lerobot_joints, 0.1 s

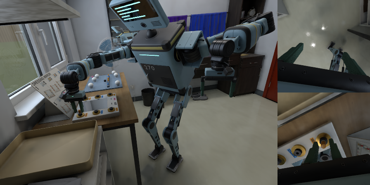R joints 116 19 -92 56 -91 85 -5, 654 -167 69, -1 0 -100, 68 -73 0, 30. L joints 82 124 -56 141 -76 76 -134, 237 460 172, -1 1 -100, 41 -91 -1, 110. Torso joints 364. Base. Camera 927 646 474, -64 -66 -39, -69 72 -9
{"right_j1.pos": 115.6, "right_j2.pos": 18.7, "right_j3.pos": -92.4, "right_j4.pos": 56.4, "right_j5.pos": -91.4, "right_j6.pos": 84.8, "right_j7.pos": -5.3, "right_grip.pos": 28, "left_j1.pos": 82.2, "left_j2.pos": 124.4, "left_j3.pos": -55.6, "left_j4.pos": 141.2, "left_j5.pos": -75.9, "left_j6.pos": 75.9, "left_j7.pos": -134.3, "left_grip.pos": 100, "t1.pos": 363.6, "forward.pos": 0.0, "left.pos": 0.0, "turn_left.pos": 0.0}

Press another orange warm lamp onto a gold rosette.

{"right_j1.pos": 116.6, "right_j2.pos": 18.9, "right_j3.pos": -92.1, "right_j4.pos": 56.9, "right_j5.pos": -91.0, "right_j6.pos": 85.8, "right_j7.pos": -5.1, "right_grip.pos": 28, "left_j1.pos": 82.2, "left_j2.pos": 124.4, "left_j3.pos": -55.6, "left_j4.pos": 141.3, "left_j5.pos": -75.9, "left_j6.pos": 75.9, "left_j7.pos": -134.3, "left_grip.pos": 100, "t1.pos": 363.6, "forward.pos": 0.0, "left.pos": 0.0, "turn_left.pos": 0.0}
